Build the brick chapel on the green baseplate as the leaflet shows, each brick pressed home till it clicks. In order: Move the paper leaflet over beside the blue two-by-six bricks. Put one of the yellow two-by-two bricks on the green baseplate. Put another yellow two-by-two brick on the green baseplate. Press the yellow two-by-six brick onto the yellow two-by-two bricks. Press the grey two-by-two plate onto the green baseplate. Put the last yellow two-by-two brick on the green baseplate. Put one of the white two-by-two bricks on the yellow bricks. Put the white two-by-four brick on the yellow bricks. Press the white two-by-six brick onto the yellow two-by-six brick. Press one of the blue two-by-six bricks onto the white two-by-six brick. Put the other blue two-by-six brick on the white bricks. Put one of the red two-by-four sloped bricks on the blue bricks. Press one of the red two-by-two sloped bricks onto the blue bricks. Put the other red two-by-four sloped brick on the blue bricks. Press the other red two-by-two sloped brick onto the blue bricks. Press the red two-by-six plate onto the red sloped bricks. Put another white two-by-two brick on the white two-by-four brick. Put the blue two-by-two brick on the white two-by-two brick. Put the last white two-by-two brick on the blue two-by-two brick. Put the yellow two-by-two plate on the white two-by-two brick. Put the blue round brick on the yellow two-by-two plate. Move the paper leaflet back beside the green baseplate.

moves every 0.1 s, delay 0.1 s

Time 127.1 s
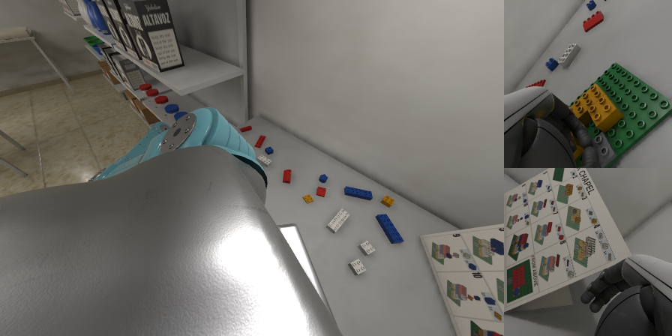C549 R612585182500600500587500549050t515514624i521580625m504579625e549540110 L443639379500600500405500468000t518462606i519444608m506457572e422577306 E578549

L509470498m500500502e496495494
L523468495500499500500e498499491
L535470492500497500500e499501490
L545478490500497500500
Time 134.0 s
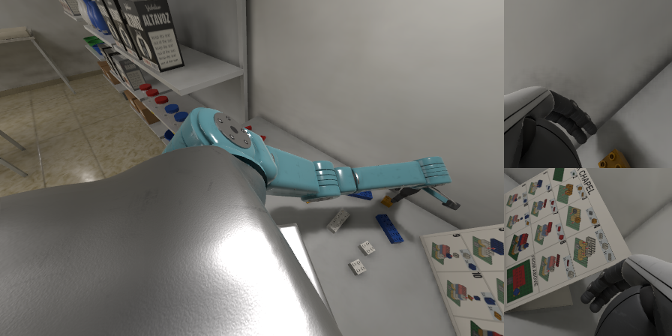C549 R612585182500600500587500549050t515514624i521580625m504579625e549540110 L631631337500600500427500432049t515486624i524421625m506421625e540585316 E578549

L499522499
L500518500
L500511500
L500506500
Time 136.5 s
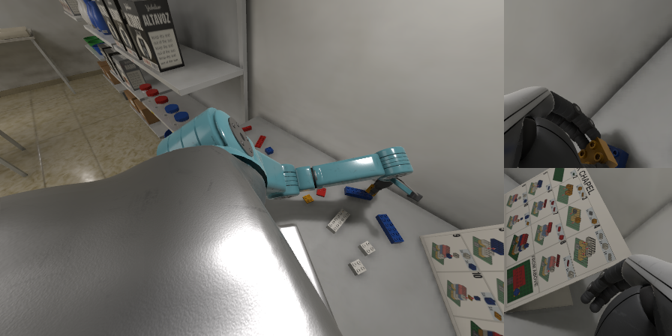C549 R612585182500600500587500549050t515514624i521580625m504579625e549540110 L607625340502600500422501437025t515473624i524433625m506433625e520596325 E578549

L444501510499504501500i498513496
L444501510500503501500t502475491m500512495
L445501509500503501500
L445502509499504501500
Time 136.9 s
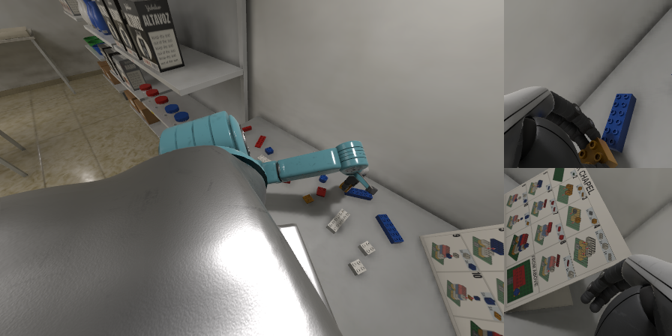C549 R612586182500600500587500549050t515514624i521580625m504579625e549540110 L584625344502600500419501441026t515473624i524433625m506433625e497600334 E578549

L445502510499504501500t503474491i498514496m499513495
L444501510500504501500t503473491
L445501509500504501500
L445501509500504501500
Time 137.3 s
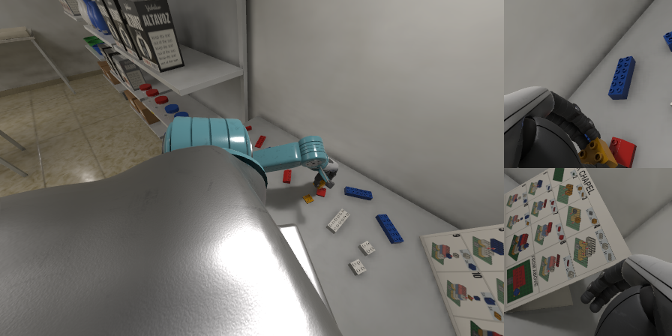C549 R612586182500600500587500549050t515514624i521580625m504579625e549540110 L560625348501600500416501446026t515474624i523433625m506433625e472597337 E578549

L445501510500504501500
L445501510500504500500
L446501509500503500500
L445501509500503501500
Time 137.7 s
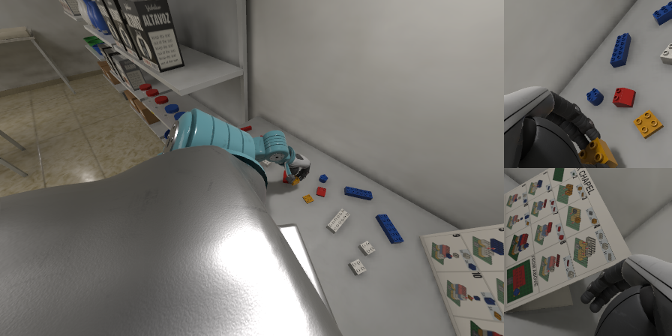C549 R612586182500600500587500549050t515514624i521580625m504579625e549540110 L537625352501600500413501451026t515474624i523433625m506433625e446588333 E578549

L445501509500504501500
L445502509499504501500e460472467
L446501509499504500500e469483458
L446501509500504500500e478492454
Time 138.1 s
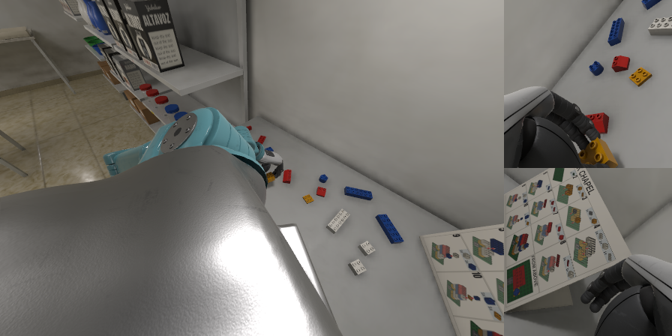C549 R612586182500600500587500549050t515514624i521580625m504579625e549540110 L514625356501600499410500456026t515474624i523433625m506433625e426575321 E578549

L445501509501504501500e485497454
L445501509500504501500e488494461
L445501509500504500500e492493469
L446502510500504500500e496497475
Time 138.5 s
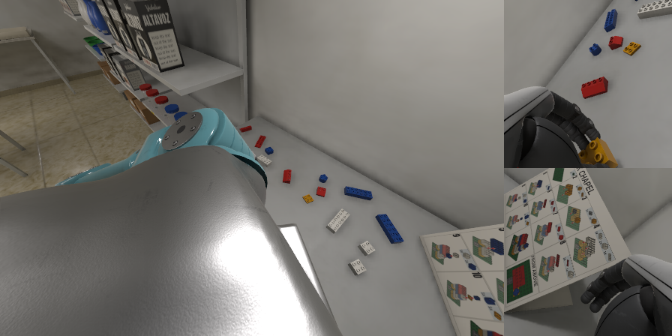C549 R612585182500600500587500549050t515514624i521580625m504579625e549540110 L487625360501600500408501462026t515474624i523433625m506433625e418571299 E578549

L446503509500504501500e501505478
L446505509500504501500e501503485
L452508508500504500500e500500493
L461511507500503500500e499498499
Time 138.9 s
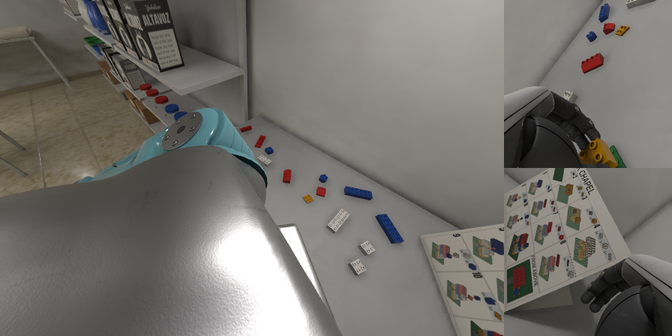C549 R612585182500600500587500549050t515514624i521580625m504579625e549540110 L467626364501600500406501466026t515474624i523433625m506433625e418572293 E578549

L473513504
L486513502500501501500
L495510500
Lt502473491
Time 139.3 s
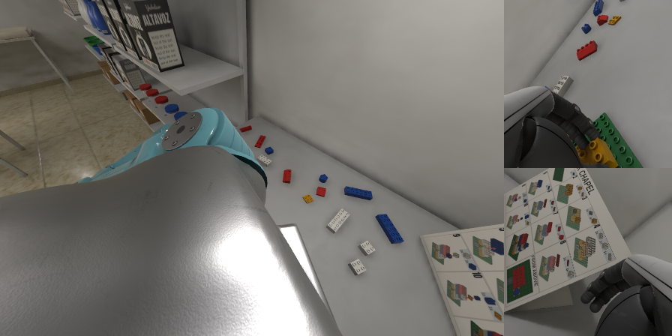C549 R612585182500600500587500549050t515514624i521580625m504579625e549540110 L457632365501600500405501469026t515474624i523433625m506433625e418572292 E578549

hold
hold
L500507501
L501513501500501499500
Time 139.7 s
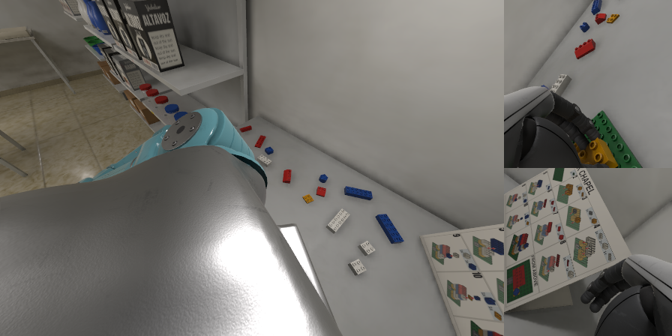C549 R612585182500600500587500549050t515514624i521580625m504579625e549540110 L457632365501600500405501469026t515474624i523433625m506433625e418573292 E578549

L501511501
hold
L500501501
hold
L499501501
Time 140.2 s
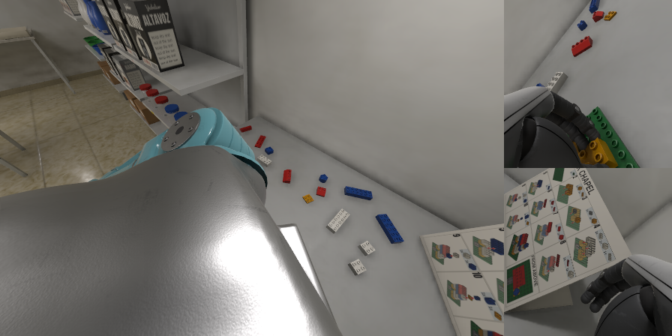C549 R612585182500600500587500549050t515514624i521580625m504579625e549540110 L457636365502600500405502470026t515474624i523433625m506433625e420575293 E578549

L499501500
L500501499
L500501498
L501501499
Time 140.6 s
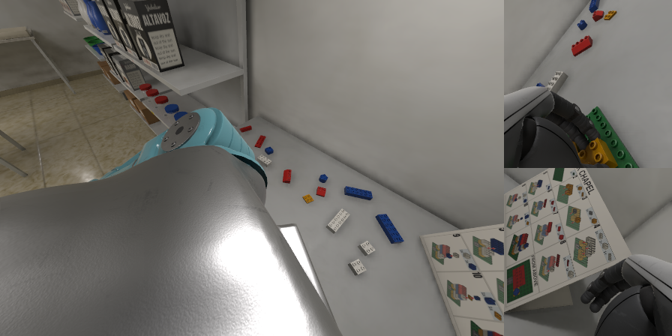C549 R612585182500600500587500549050t515514624i521580625m504579625e549540110 L457636365502600500405502470026t515474624i523433625m506433625e420575293 E578549

hold
L501501501
hold
hold
L500501500
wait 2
L500503500t502468488i498516495m499515494
L500505500t503467487i498517494m499516493
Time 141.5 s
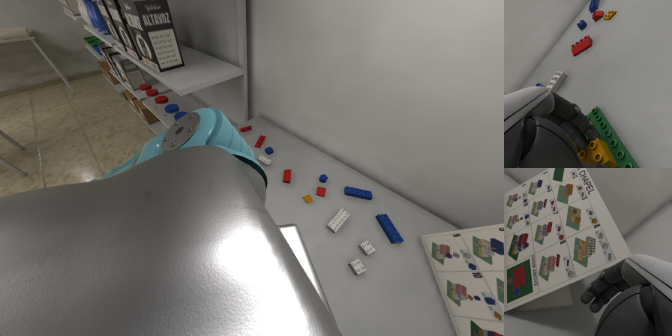C549 R612585182500600500587500549050t515514624i521580625m504579625e549540110 L457636365501600500405501470026t515474624i523433625m506433625e420575293 E578549

L500506500
L499507501
L499508501
L499508501
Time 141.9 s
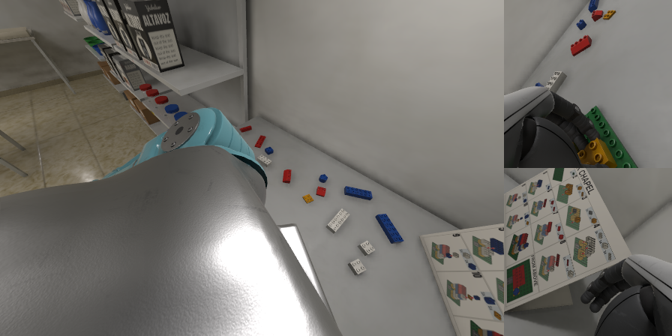C549 R612585182500600500587500549050t515514624i521580625m504579625e549540110 L457637365502600500405502470025t515474624i523433625m505433624e420576293 E578549

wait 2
L499506501
L500504500
L500502500
L500501500
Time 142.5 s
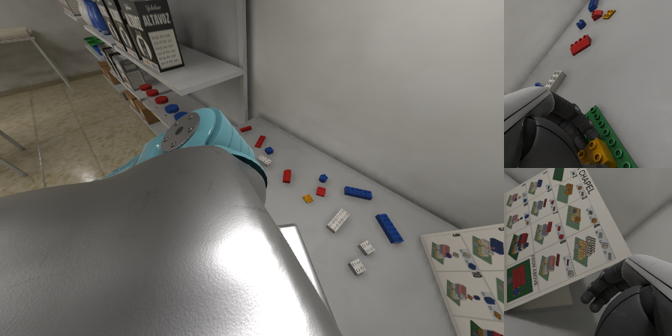C549 R612585182500600500587500549050t515514624i521580625m504579625e549540110 L457637366502600500405502470025t515474624i523433625m505433624e420576294 E578549

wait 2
L500500500t501482495i499509498m500508497
Lt501500500i500501500m500501500
Lt500501500i500499500m500499500
Lt500501500i500499500m500499500
Lt500501500i500498500m500498500
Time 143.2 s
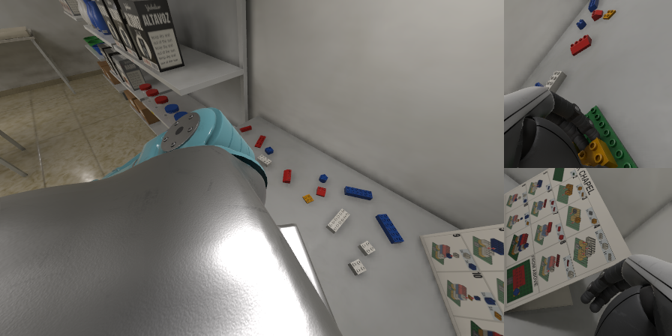C549 R612585182500600500587500549050t515514624i521580625m504579625e549540110 L457637365501600500405501470029t515476624i523432625m505432625e420575293 E578549

L500499501t500502500i500497500m500497500
L500495500t500509500i500491500m500491500
L500488500t500507500i500493500m500493500
L497479501501499500500m501496500
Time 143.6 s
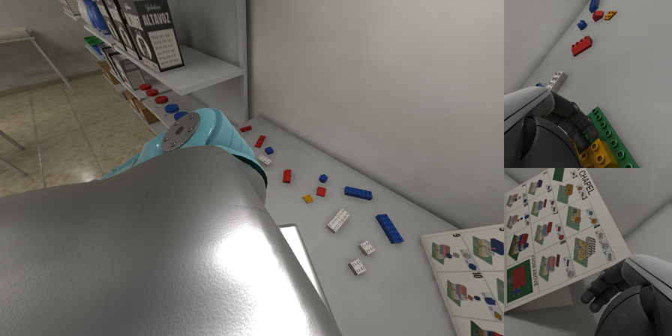C549 R612585182500600500587500549050t515514624i521580625m504579625e549540110 L457636365502600500405501470040t515481624i523426625m506426625e420575293 E578549

L492471503500497500500t501501500e497494496
L479469506500493500500e502503494
L465473510500489501500e504507494
L455483512500486501500t500499500e505509498
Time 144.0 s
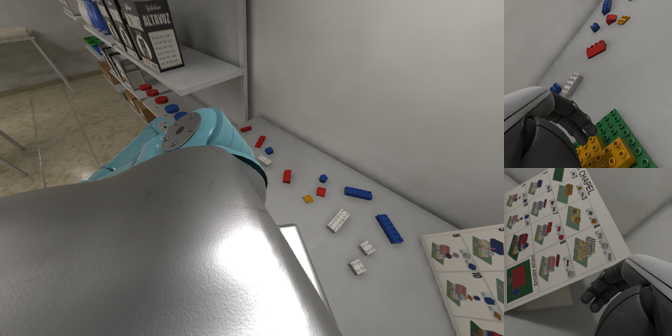C549 R612586182500600500587500549050t515514624i521580625m504579625e549540110 L451624367501600501407502463045t515484624i523423625m506424625e419574291 E578549

L451492513499484500500e502504501
L450498513499484500500e499498504
L449499514500484501500e500500508
L449501514500484502500e502503511
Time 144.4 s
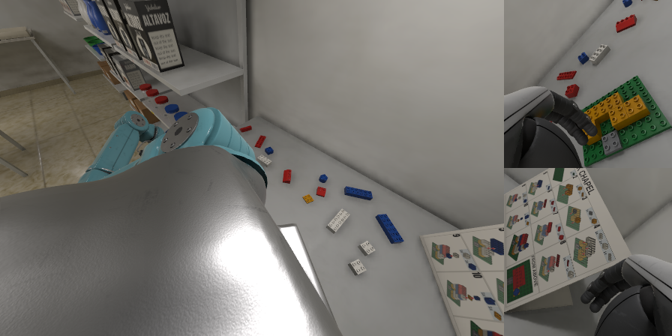C549 R612585182500600500587500549050t515514624i521580625m504579625e549540110 L430621372501600500418501443044t515483624i523423625m506424625e420575291 E578549

L451504514499484502500
L457508512499486501500
L465512510500488501500
L478514506500492501500
